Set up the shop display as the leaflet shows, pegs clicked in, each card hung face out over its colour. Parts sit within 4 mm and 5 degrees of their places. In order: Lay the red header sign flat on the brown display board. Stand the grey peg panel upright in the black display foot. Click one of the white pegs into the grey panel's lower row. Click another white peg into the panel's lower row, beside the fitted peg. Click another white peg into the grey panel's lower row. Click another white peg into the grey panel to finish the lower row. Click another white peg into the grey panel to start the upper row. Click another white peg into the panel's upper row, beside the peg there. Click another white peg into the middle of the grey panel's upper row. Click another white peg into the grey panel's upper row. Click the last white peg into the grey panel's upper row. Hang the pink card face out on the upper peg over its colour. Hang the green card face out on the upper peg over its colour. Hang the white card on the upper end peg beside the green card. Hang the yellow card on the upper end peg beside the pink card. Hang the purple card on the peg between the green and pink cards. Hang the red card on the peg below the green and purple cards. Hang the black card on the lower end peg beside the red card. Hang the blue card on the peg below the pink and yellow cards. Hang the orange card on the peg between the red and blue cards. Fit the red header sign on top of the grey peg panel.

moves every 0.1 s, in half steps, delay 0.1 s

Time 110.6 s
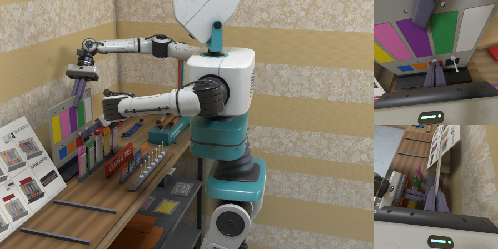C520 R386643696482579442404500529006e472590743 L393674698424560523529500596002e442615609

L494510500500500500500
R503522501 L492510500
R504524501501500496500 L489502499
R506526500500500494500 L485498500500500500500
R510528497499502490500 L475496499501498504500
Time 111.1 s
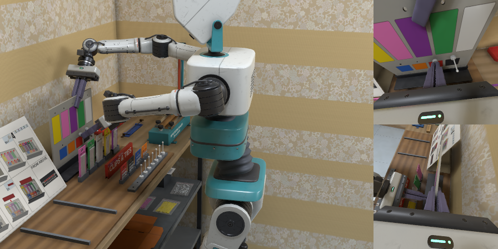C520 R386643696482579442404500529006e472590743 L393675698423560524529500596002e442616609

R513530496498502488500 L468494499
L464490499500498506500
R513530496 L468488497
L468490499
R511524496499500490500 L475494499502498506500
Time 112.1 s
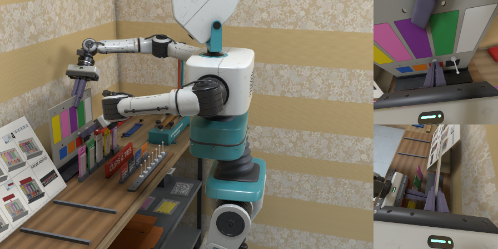C520 R386643696482579442404500529006e472590743 L391675698423560524529500596002e442615610

R501500502502500499510 L502502499500500500510
R501500502502500499507 L502502499500500500507
hold
hold
hold
hold
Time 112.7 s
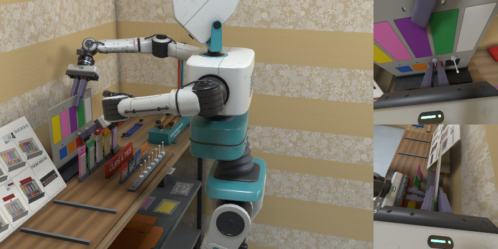C520 R386643696482579442404500529014e472589743 L392675698423560524529500596009e442616609

hold
hold
R500500500
L515488495
L534472489
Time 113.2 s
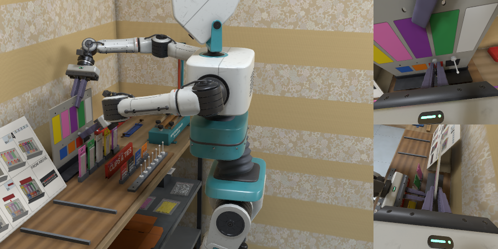C520 R386643696482580442404500529013e472589743 L392675698423560524529500596009e442616609

R497500482498500501500 L552452484
R490500459494500502500 L561440479499498498500e491468484
R482502441490500503500 L562452470502492485500e491466484
R479502433490500503500 L556474458505486469500
R478502429490500503500 L550498451506480458500
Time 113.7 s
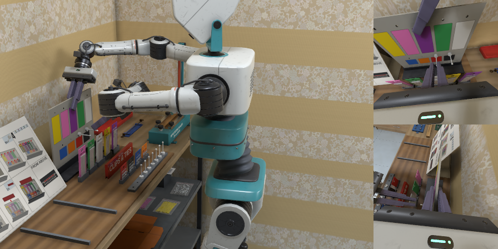C520 R383643687481577438404500529013e470591739 L407663692427565522526496596009e440610605

R478502429489500505500 L547512448507478454500
R482502441491500505500 L547520450508476451500
R486500454492500502500 L545520450508476451500
R491500471 L546520452509478453500
L546520452509478453500e501522449
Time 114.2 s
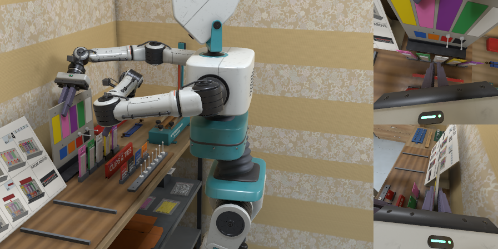C520 R378643671480571432404500529013e466595730 L420666678457589516501483598009e439613595

L548522452508478451500e504522451
L548524454508478451500
L548526454508478451500
L547528454509478453500
L547530454509478453500
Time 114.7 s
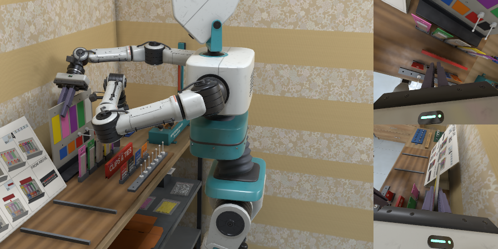C520 R378643670480571432404500529013e466595729 L433672665497598519472481594009e440621580

L547532456508478451500
L547532456508478451500
L545532457509478453500
L546534461507480456500
L550540466508480458500
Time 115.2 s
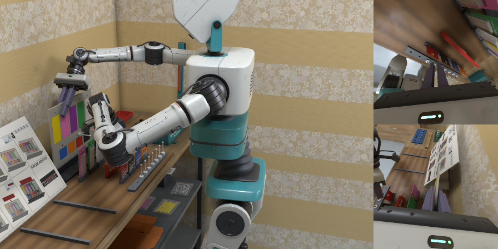C520 R378643670480571432404500529013e466595729 L446681653534589531446492584009e448632565

L546550486505486469500
L542558508502494485500
L533552519501498496500
L524542516e506516506
L511526509500500500500e502506506
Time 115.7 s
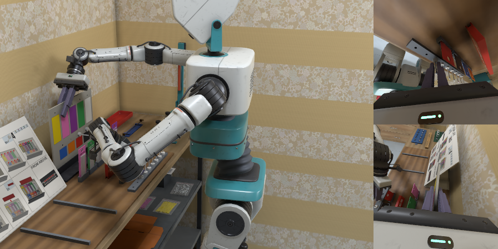C520 R378643670480571432404500529013e466595729 L457694653547580537438500579009e456641559

L503510503
hold
hold
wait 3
R499502503
hold
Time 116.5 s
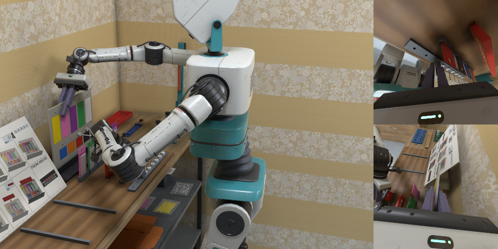C520 R378643670480571432404500529013e466595729 L458696653547580537438500579009e456642559

hold
hold
R500500500500500500487 L501506502500500500491
hold
hold
hold
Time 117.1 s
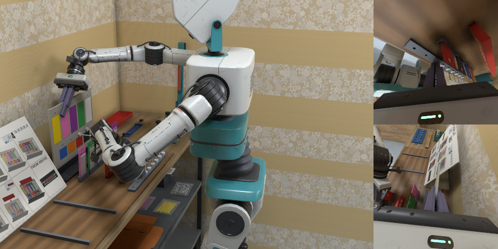C520 R378643670480571433404500529006e466595729 L458695653548580537438500579003e456642559

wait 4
L500498500
L500480500
L498452501
L498424501499502503500
R500502500 L491412505499504509500
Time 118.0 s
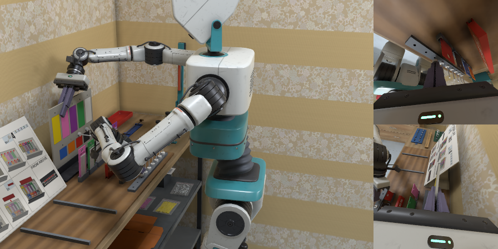C520 R378643670480571433404500529006e466595729 L457691653547580537438500579002e455640559

R500506500 L474412512496510520500
R500512500 L461420516493516531500
R500516500 L451428519491520540500
R498520501 L446434521493520544500
R498524501498500501500 L444438523493520544500
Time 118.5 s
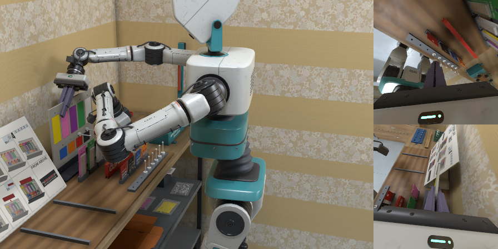C520 R378643670479571433404500529006e466595729 L450668657531590529448490585002e445628567

L443438524491522545500
L441436525491522545500
L441434525493520544500
L443434524493520544500e488432535
L443438524491520545500
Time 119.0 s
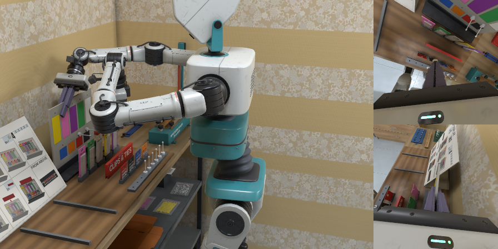C520 R378643670479571433404500529006e466595729 L435650663495598519473481594002e438611580

L441448525491520545500
L441466527493522544500
L443488526493522544500
L443514526493520546500
L444544528493520544500
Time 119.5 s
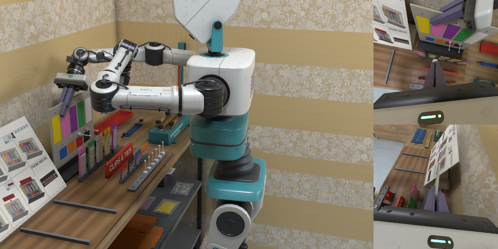C520 R378643670479571433404500529006e466595729 L420638670458590516501483599002e437598587

L448570527492520542500
L451588525493520540500e501538504
L453594525494518535500e502542508
L451592524496514528500e504548507
L448582522496512522500e505544511
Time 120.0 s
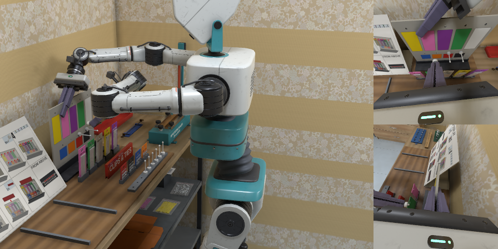C520 R378643670479571433404500529006e466595729 L406656677430568520523495597002e438606590

L443568520498508513500e505534511
L445552517500504506500e505524515
L452536515
L468524510
L482512503
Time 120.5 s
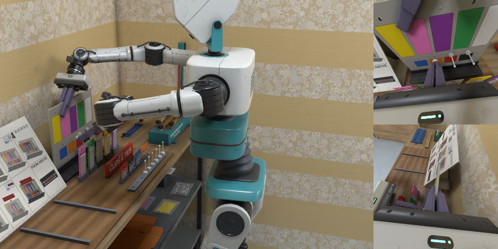C520 R378643670479571433404500529006e466595729 L393672682423560523530500596002e439614593

hold
hold
hold
L492506502
L487508504
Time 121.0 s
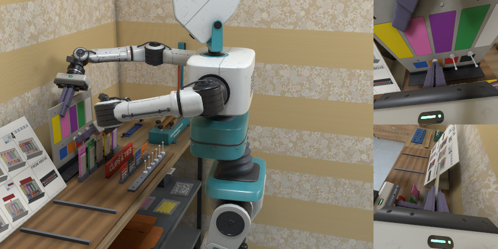C520 R378643670479571433404500529006e466595729 L390673682424560524529500596002e439615594

R500526500 L487504504500498500500
L489502504
R499526498497500499500 L490504503
L492508502
L494510502
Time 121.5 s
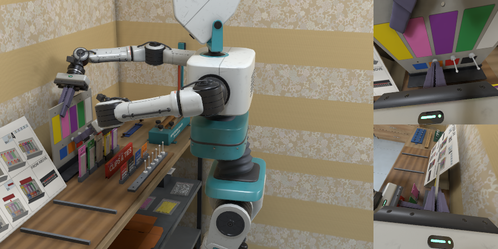C520 R378643670479571433404500529006e466595729 L388674683423560523529500596002e439616595

L494512500
R501528497497500497500 L490506501500500500500
R505528496496502495500 L487500500
R508530493496502493500 L479496500501500502500
R510532491497502490500 L471494501501498504500
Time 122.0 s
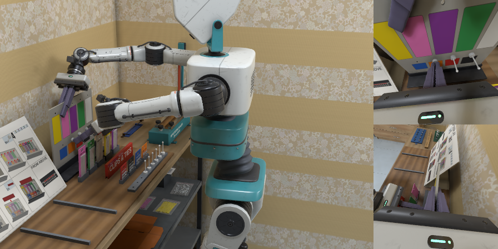C520 R378643670479571433404500529006e466595729 L388675683423560523529500596002e439616595

R512534490496502489500 L465490500500498506500
L463488501
R512534490 L469490501502498506500
R510534491 L471492503
R505530494498500494500 L485496500501498504500
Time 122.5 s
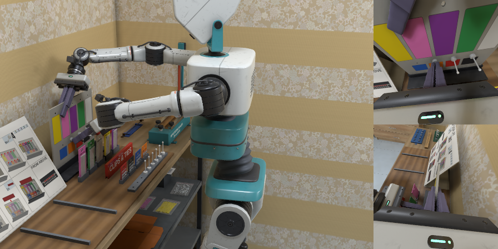C520 R378643670479571433405500530006e466595729 L387675683423560523529500596002e439616595

R500526500500500500500 L498502501500500500500e499494503
R498524501 L501504502
L501504502
hold
hold
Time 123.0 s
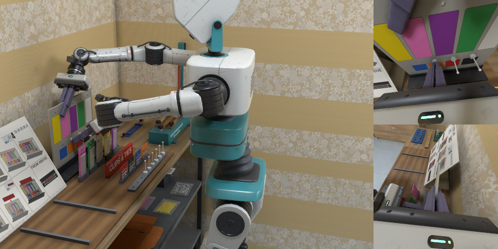C520 R378643670479571433404500529006e466595729 L387675683423560523529500596002e439615595

L502504499501500497510
L502504499501500497507
hold
L498500501
hold
hold
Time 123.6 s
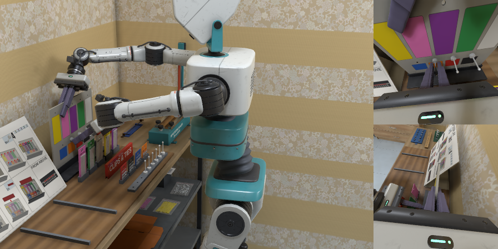C520 R378643670479571433404500529006e466595729 L388675683424560523529499596010e439615595

L508494498
L527480492
L544462486
L555444483
L561448479501496491500e494466487
